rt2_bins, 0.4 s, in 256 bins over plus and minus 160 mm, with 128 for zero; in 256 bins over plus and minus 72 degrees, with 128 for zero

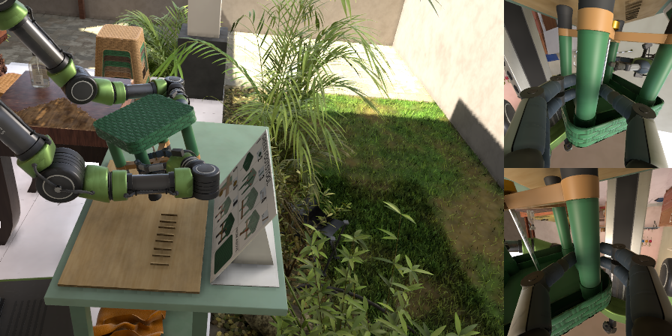R 480 -34 186, -84 48 -24, -48 -87 -8, 28, tips 0 -23 145, 12 23 146, -12 23 146. L 522 204 184, -51 -85 -12, 82 -52 24, 28, tips 0 23 144, 12 -23 146, -12 -23 146. Base. Camera 512 -1179 950, 20 81 -56, 98 -17 10

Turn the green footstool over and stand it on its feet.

0 115 125 111 131 143 125 228 128 128 128 128 128 128 128 128 128 121 123 111 132 143 125 227 128 128 128 128 128 128 128 128 128 128 128 128
